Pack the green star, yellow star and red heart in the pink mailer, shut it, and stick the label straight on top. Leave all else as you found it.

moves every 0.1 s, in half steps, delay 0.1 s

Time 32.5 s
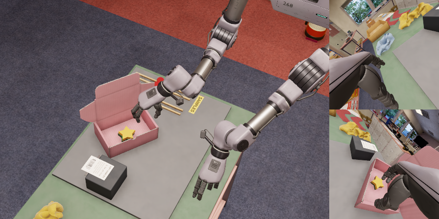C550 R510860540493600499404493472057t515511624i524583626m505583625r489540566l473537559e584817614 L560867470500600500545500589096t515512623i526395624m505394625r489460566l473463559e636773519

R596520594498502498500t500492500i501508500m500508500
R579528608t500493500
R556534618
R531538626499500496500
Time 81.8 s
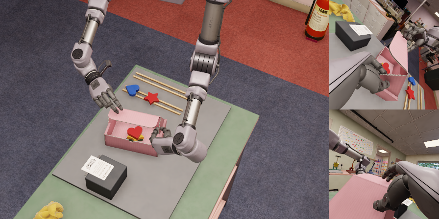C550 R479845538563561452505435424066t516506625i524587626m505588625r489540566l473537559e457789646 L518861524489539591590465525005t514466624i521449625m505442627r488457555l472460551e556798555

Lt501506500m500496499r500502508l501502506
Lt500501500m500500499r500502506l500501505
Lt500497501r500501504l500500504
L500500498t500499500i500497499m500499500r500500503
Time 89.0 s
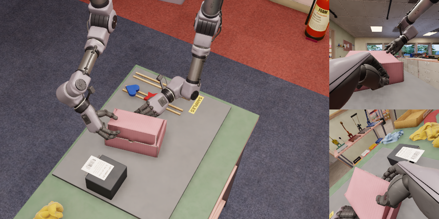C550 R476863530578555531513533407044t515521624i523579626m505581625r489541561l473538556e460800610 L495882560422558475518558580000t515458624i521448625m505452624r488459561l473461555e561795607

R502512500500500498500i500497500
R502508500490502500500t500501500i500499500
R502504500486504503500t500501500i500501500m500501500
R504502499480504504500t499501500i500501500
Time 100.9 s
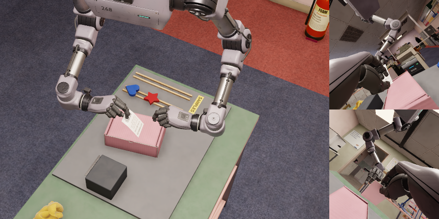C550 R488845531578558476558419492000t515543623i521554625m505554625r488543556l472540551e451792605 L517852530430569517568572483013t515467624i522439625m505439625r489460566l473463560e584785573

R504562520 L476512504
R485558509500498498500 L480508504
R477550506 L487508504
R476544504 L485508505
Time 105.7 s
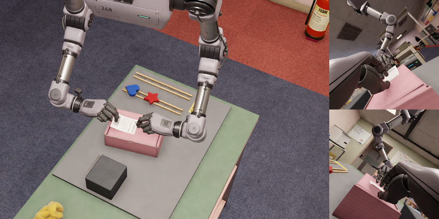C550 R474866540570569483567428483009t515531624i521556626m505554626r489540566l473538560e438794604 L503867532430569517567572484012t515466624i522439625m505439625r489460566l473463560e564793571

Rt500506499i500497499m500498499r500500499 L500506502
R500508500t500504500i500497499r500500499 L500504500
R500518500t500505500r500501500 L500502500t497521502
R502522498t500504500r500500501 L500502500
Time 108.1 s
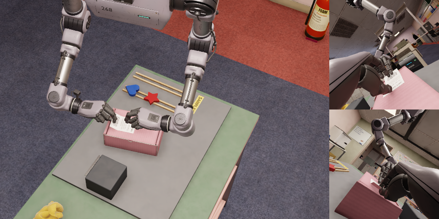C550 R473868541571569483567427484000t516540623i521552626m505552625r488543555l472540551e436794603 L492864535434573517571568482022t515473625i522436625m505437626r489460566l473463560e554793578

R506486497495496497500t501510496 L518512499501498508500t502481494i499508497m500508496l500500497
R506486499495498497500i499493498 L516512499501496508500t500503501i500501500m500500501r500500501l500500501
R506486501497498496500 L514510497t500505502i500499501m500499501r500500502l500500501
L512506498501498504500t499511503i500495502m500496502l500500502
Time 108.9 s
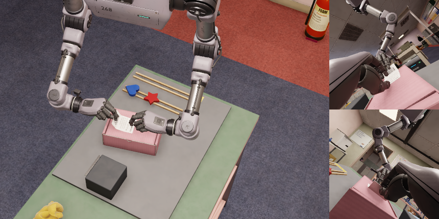C550 R474863540573566482565425489000t515541623i521551626m505551625r488543555l472540551e437794603 L496866534428568516566574485013t515467624i522439625m505439625r489460566l473463559e559794573

hold
R502494500
R510482498 Lt500502500
R516470497497500496500
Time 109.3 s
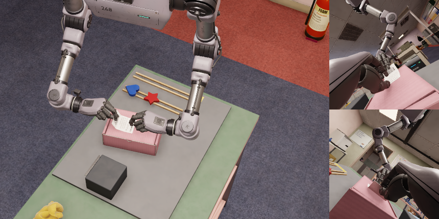C550 R474863540573566482565425489000t516541623i521551626m505551625r488543555l472540551e437794604 L496867534428568516566574485012t515466624i522439625m505439625r489460566l473463559e559794573

R522462498497498492500
R528456497494498489500 L504496499t500503501
R533452494491496483500 L512482498
R541456491489496482500t502511496m500495497 L528470497t499504501
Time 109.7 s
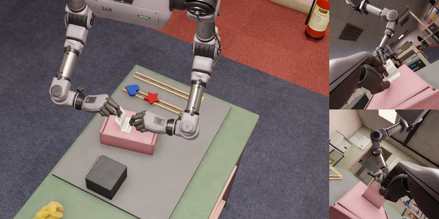C550 R478855540576563481562422491000t515540623i521551626m505550625r488543555l472540551e440792606 L496866534428568516566574485011t515465624i522439625m505439625r489460566l473463559e559794573

R550466487491496485500 L544464496t499506501
R551486489496498491500 L552464497t499506501
R541518492 L546468498t500502501
R520542496 L528480499t500499500
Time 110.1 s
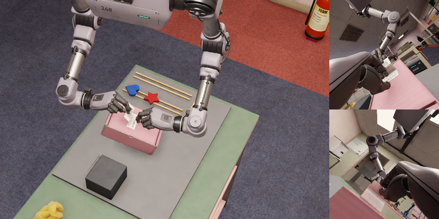C550 R488848537582554480554416497000t516540623i521551626m505550625r488543555l472540551e448792605 L504859533428568516566573485015t515469625i522439625m505439625r489460566l473463559e568790576

R498552498 L514490497
R482550503
R476544504 Lt500499500
R479538506
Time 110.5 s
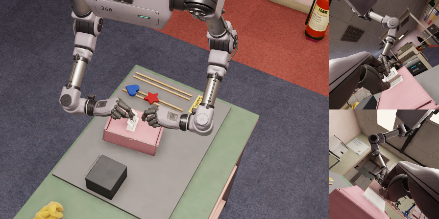C550 R489858537582553480554416497000t516540623i521551626m505550625r488543555l472540551e447795598 L507857533428568516566573485014t515468625i522439625m505439625r489460566l473463559e573788576

R480534504
R486526503
hold
R492508501
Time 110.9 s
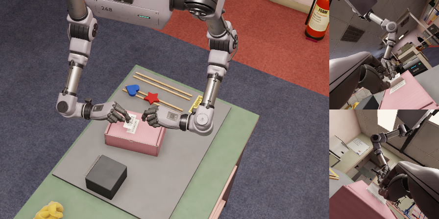C550 R486864538583552480553415497000t517539624i521553626m505552625r488543555l472540551e443797594 L508857533428568516566573485014t515468625i522439625m505439625r489460566l473463559e573788576

hold
L498500500
R496498501 L494504501500502500500
R502490500 L489514504
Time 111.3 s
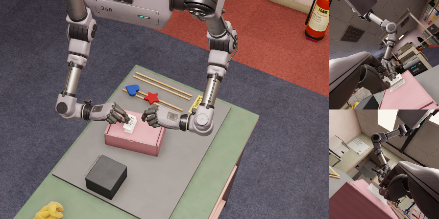C550 R485865538582553480554416497000t516541623i521553626m505551625r488543555l472540551e442797593 L507857533428568516566574485014t515468625i522439625m505439625r489460566l473463559e573788576

R504484501 L480524504500502500500
R504482501 L476530504500502500500
R504480501 L478532504500504500500
R504480501i499492496m500496498 L486530503
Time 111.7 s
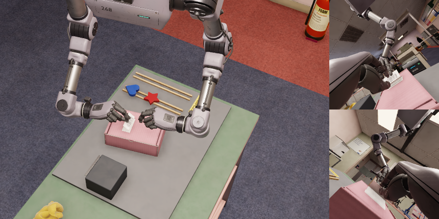C550 R486862538582554480554416497000t516541623i521552626m505550624r488543555l472540551e443796596 L504861534428568517566574484014t515468625i522439625m505439625r489460566l473463559e568791574

R504480499 L494526501
R506478499 L500522500
R506476499 L500518500
R506472499
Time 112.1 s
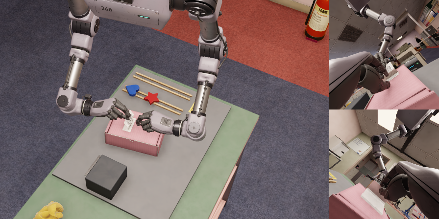C550 R486858538582554480554416497000t516541622i521553626m505551625r488543555l472540551e445795599 L502866534428567518565574483012t515466624i522439625m505439625r489460566l473463559e564793571

R506472499
R506472499 Lt500506501
R506470499
R508468499 Lt500507501
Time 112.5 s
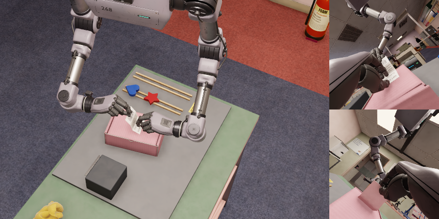C550 R488853538582554480554416497000t517542622i521553626m505551625r488543555l472540551e447793602 L502867534429568518566574483009t515463624i522439625m505439625r489460566l473463559e563794571

R508468499 Lt500508502
R510468498t500509497m500495498 Lt500509502
R508474499
R504486499 Lt499510502
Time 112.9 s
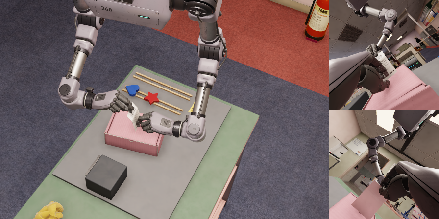C550 R489846537582554480554416497000t516542622i521553625m505551625r488543555l472540551e450791606 L502867534428568518566574483010t515464623i522439625m505439625r489460566l473463559e563794571

hold
Lt499511503
R500500500 L500504502t499511503
R506502499499500496500 L504500501t499512503
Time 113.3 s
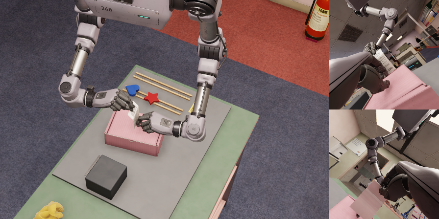C550 R490844537582554480554416497000t516541623i521553625m505551625r488543555l472540551e451791606 L502867534428568518565574483010t515464623i522439625m505439625r489460566l473463559e563793571

R516504497496500491500 L510490500t499513502
R526508495495500485500 L524478496t499513502
R531510494495502483500 L541468491
R533512494497502482500 L555464488t500503500
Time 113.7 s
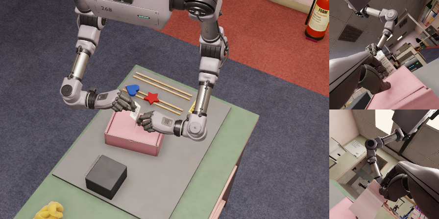C550 R493845537585548479549413499000t516542623i521553625m505551625r488543555l472540551e452792604 L504865534429568518566574483019t515472625i522439625m505439625r489460566l473463559e566793572

R533512494497500482500 L565466486t500494499
R530516495496500487500 L561474487t501491499
R521522494497500492500 L547482487500500500500
R506526499500500500500 L528488495
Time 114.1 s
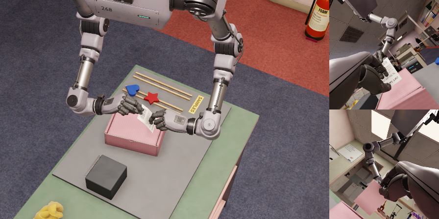C550 R499847535590537477538408501000t516541623i521553625m505551625r488543555l472540551e454794597 L516858531429568518566573483018t515471625i522439625m505439625r489460566l473463559e579788571

R486526503503500508500 L514494497
R471526509504502511500
R465524510503502514500
R467528508503502516500 L492500501
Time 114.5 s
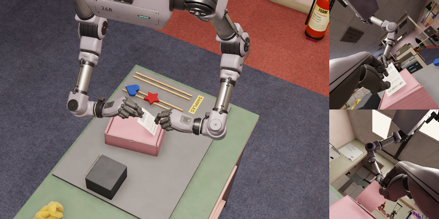C550 R498852536589540477541409500000t516541623i521553625m505551625r488543555l472540551e452795595 L520857530429568518566573483014t515468625i522439625m505439625r489460566l473463559e583786570

R471530507505502517500 L483500505
R473532507505502515500 L471500507
R475532507504500511500 L465502508
R478530504502500510500 L463500509
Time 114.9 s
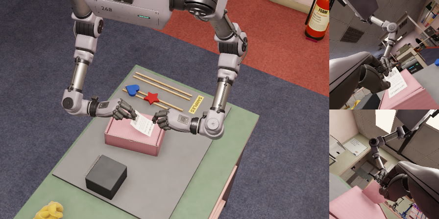C550 R492859538584550477551414497000t516541623i521553625m505551625r488543555l472540551e447795597 L517857531429568518566573483014t515468625i522439625m505439625r489460566l473463559e580787571

R482528503 L467500508
R489522504t499509497m500494497 L475500507
L486500503
hold
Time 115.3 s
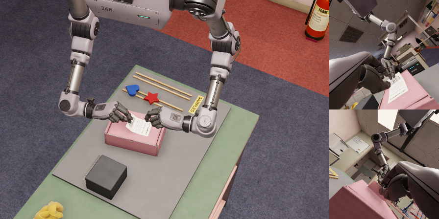C550 R488865538581553477554416496000t516541623i521552625m505551625r488543555l472540551e444796595 L510857533429568518566573483014t515468625i522439625m505439625r489460566l473463559e575788574

hold
hold
R500502500 L490510502500502500500
L480520502500502498500
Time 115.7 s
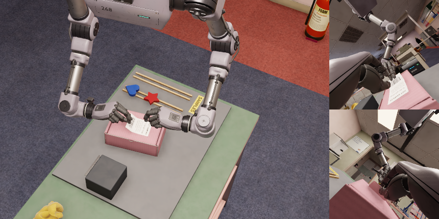C550 R488865538581554477554416496000t516541623i521552625m505551625r488543555l472540551e444797595 L510857533429568518566573483014t515468625i522439625m505439625r489460566l473463559e574789574

R500504498 L474526503500502498500
Rt500510496i499493498 L478530502499502496500
R500502500 L486530501
R500502500 L492526501
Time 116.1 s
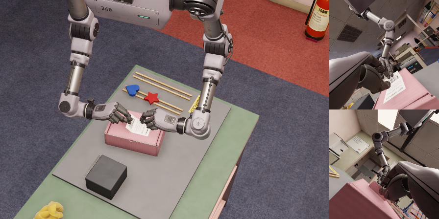C550 R488866538581554478554416496000t516541623i521552626m505551625r488543555l472540551e444797594 L506862533430569519567572482014t515468625i522439625m505439625r489460566l473463559e568791573

R500504500 L500522500
L500520500
R500502498 L500514500
L500504500
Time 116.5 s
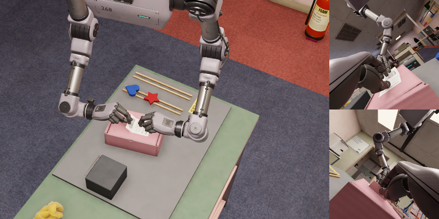C550 R488866539581554478554416496000t516541623i521552626m505551625r488543555l472540551e444797594 L505867533430569519567572482011t516465624i522439625m505439625r489460566l473463559e565793570

L498490500t499505501
L494480501t499506501
L481480506
L469490508t500500499
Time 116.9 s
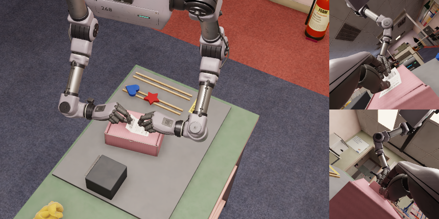C550 R488866539581554478554416496000t516541623i521552626m505551625r488543555l472540551e444797594 L504865534431570519567572482014t515467625i522439625m505439625r489460566l473463559e565793572

L470504505t500499500
L484514503
L494518501
Rt499507497i500494498m500496498 L498518500
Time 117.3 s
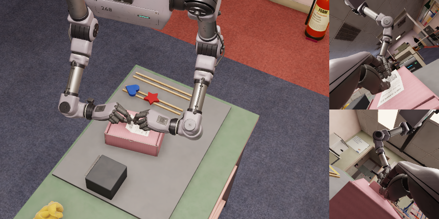C550 R488866538581554478554416496000t516541623i521552626m505551625r488543555l472540551e444797594 L499865535431569519567572482014t515468625i522439625m505439625r489460566l473463559e561793573

Rt500503499i500498499m500499499
Rt500499500i500501500m500501500 L500506500
R500500498 Lt500506501
Rt500499500i500501500m500501500 Lt500507501
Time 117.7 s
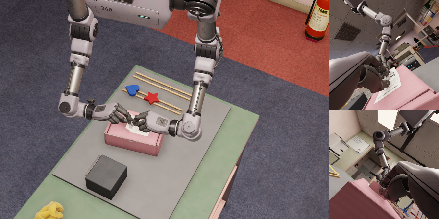C550 R488866538581554478554416496000t517541623i521554626m505552625r488543555l472540551e444797594 L499867535430569519567572482009t515462623i522439625m505439625r489460566l473463559e560794572

Rt499498500i500501500m500501500 Lt500508502
Rt499496500i500503500m500503500 Lt500509502
Rt498490501i501508500m500508500r500499503l500499503 Lt499510502
Rt498483502i501511500m500512500r500497506l501498505 Lt499511502
Rt497480502i501510500m500511500r500497506l501498506
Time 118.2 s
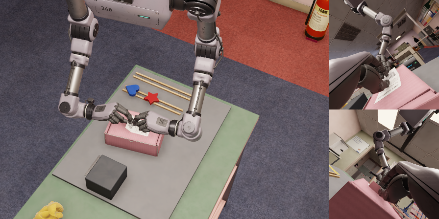C550 R488866538581554478554416496007t517536623i521559626m505558625r488542557l472539552e444797594 L499867535430569519567572482009t515463623i522439625m505439625r489460566l473463559e560794572

Rt497482501i501506499r500498506l500499505 Lt499512503
Rt497483501i500502499r500500505l500500504 Lt499512503
R500502500t496482501 Lt499513503
R500500500t496481502m500504501r500500502 Lt499514503m500500501
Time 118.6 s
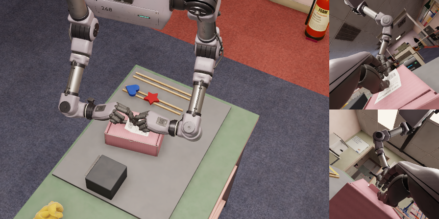C550 R488866538581553478554416496021t517529622i522567625m505564624r489540565l473538559e444797594 L499867535430569519567572482010t515464623i522439625m505439625r489460566l473463559e560794572

R500498500t495481502
R498498498t495481502m500505502 Lt499515503
R498498498t495481502m500506502 Lt499516503
Lt499517503
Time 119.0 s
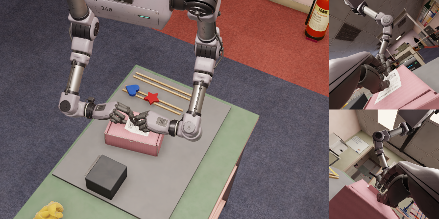C550 R488865538582553478554416496025t516525623i522566625m505565625r489540566l473538559e444796595 L499867535430569519567572482009t515464624i522439625m505441625r489460566l473463559e560794572

Rt495482501
Lt499518503m500497501
Lt499519503
Rt495484501m500504502 Lt498519503
R496502499 Lt498520503m500496501
R494500501t494485501
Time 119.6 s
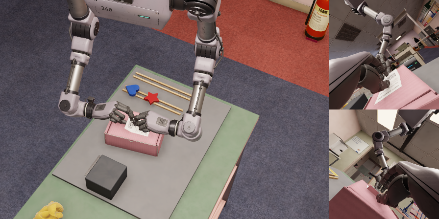C550 R488864538582553477554416496028t515523624i522566625m505566625r489540566l473538559e444796595 L499867535430569519567572482009t516464624i522439625m505441625r489460566l473463559e560794572

R490500502m500504501 Lt498521503
R487502504t497487500 Lt498521503
R481502506t499489500 Lt498522503
R479502506t500490500m500498499 Lm500501500
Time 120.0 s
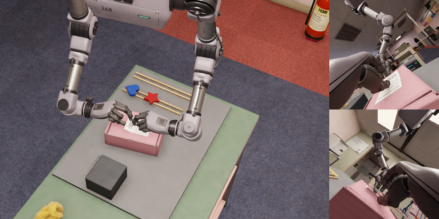C550 R486864539581553477554416496033t511520625i522566625m505570626r489540566l473538559e443796596 L499867535430569519567572482012t516465624i522439625m505437626r489460566l473463559e560794572

R485502505t501491500m500497499 Lt497523503
Rt502492500m500497499 Lt497523502m500502499
Rt502493501
R497504505t503494501m500499500 Lt497524502
Rt503495501
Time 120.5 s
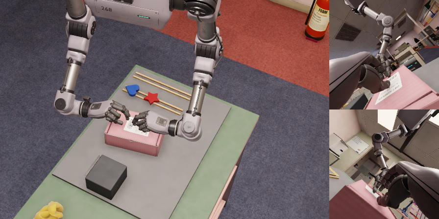C550 R484863539581553477554416496032t512519624i522566625m505567625r489540566l473538559e441796596 L499867535430569519567572482011t516465624i522439625m505439625r489460566l473463559e560794572

Rt503495501 Lt496524502
R501502504t503492500i500503500m500503500
R503500504t503492500
R503498504t503490500i500505500m500504500
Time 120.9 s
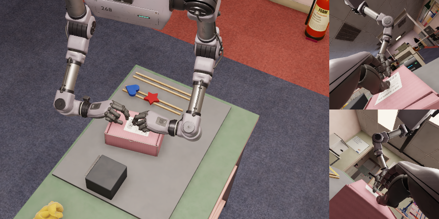C550 R483863539581553477554416496033t514520625i522568625m505568625r489540566l473538559e441796596 L499867535430569519567572482012t516466623i522439625m505439625r489460566l473463559e560794572

R503496506t503490500m500504500 Lt496524503
R501494506t503489500i500504500m500504500
R499494504t502489500i500504501m500504500
R495494505m500503500
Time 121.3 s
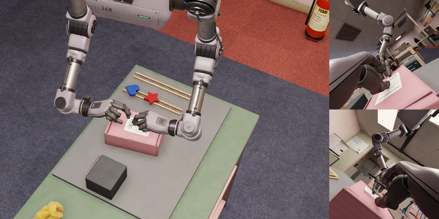C550 R484862539581554477554416496044t516514624i523573625m505573625r489540566l473538559e442796598 L499867535430569519567573482012t515466624i522439625m505439625r489460566l473463559e560794572

R491494506t501492499i500502500
R489496506
R485498507t499497500
R485498505t499499500
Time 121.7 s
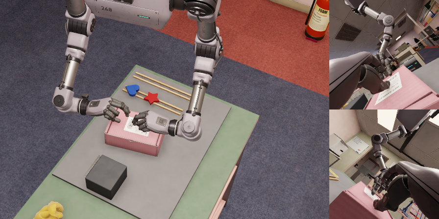C550 R482861540581554477554416496052t517508624i523575625m505575625r489540566l473538559e440795599 L499867535430569519567573482012t515466624i522439625m505439625r489460566l473463559e560794572

Rt498501501
Rt499502500
Rt499506500
Rt499507500
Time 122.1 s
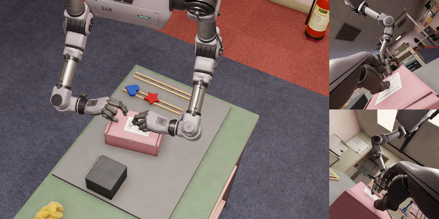C550 R480861541581554478554416496051t516509624i523575625m505575625r489540566l473538559e439795600 L499867535430569519567572482012t515466624i522439625m505439625r489460566l473463559e560794572

Rt499506500
R500498500t500505500
R490488502 L502504500
R477476506 L502496500
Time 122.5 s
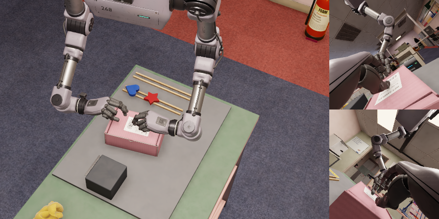C550 R480860541581554477554416496044t515517624i523575625m505575625r489540566l473538559e439795600 L499867535430569519567572482012t515466624i522439625m505439625r489460566l473463559e560794572

R457462512t500501500 L500488500
R446450514 L498484500
R436442516 L485484505t498516501
R436440516 L469488508t499510500
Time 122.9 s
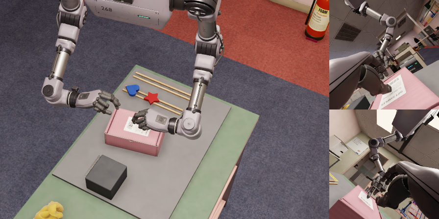C550 R471852543581554478555416496043t515518624i523575625m505575625r489540566l473538559e432792607 L498863535430569519567572482025t513479626i522439625m505439625r489460566l473463559e561793574

R444450514 L457496510t500503500
R455462510 L453506513t500497500
R477478506 L467514508t501493500
L481522506t501491499
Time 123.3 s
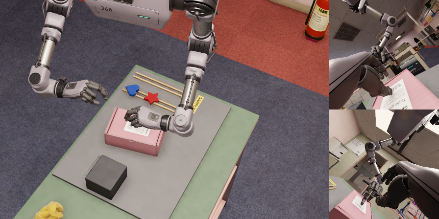C550 R461842546581554478555416496043t515518624i523575625m505575625r489540566l473538559e419786614 L490863537431569519567572482028t513482626i522439625m505439625r489460566l473463559e554793577

R500500500 L494524501t502492499
L498522500t502495499
L498516500t501499500
Lt501502500
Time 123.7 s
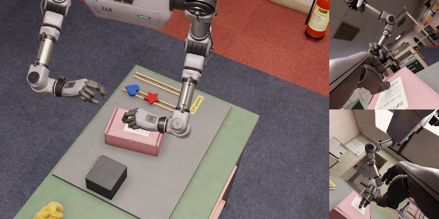C550 R460842546581554477554416496043t515518624i523575625m505575625r489540566l473538559e417786615 L489867537430569519567572482011t515465624i522439625m505439625r489460566l473463559e551794575

hold
Lt500505502
Lt500506502
L500504502t500507502
L500506502
L502494502t500508502
L504478501t500510503
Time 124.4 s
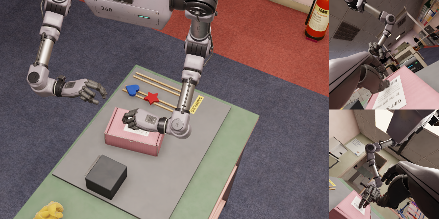C550 R460842546581554477554416496043t515518624i523575625m505575625r489540566l473538559e417786615 L489867537430569519567572482009t515463623i522439625m505439625r489460566l473463559e551794575

L520460496
L539450491t500502500i500499500m500499500
L562448485t500501499i500495500m500496500
L576450480t500503499i501492500m500492500
